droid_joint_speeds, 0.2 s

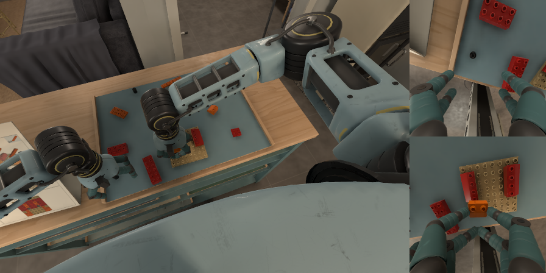R joints 83 19 -105 110 -103 76 14, 352 -5 914, 1 0 -100, -18 -98 -1, 25, tips 19 -19 130, 19 21 131, -19 5 126, -19 -5 125. L joints 38 58 -63 134 -121 94 -3, 319 180 915, 0 0 -100, 32 -95 0, 80, tips 18 48 131, 19 -48 131, -19 -48 131, -19 48 131. Torso joints 764. Base. Head -19 63. Camera 113 -20 1444, 43 -15 -89, -33 -95 0

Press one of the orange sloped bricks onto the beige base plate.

[-0.13, -0.16, -0.14, -0.02, -0.21, -0.09, -0.02, 0.91, 0.000, 0.000, 0.000, 0.000, 0.000, 0.000, 0.000, 0.000, 0.000, 0.000, 0.000, 0.000, 0.00, 0.00, 0.00, 0.00, 0.00, 0.00, 0.00, 0.28, 0.000, 0.000, 0.000, 0.000, 0.000, 0.000, 0.000, 0.000, 0.000, 0.000, 0.000, 0.000, 0.000, 0.000, 0.000, 0.00, 0.00, 0.00]
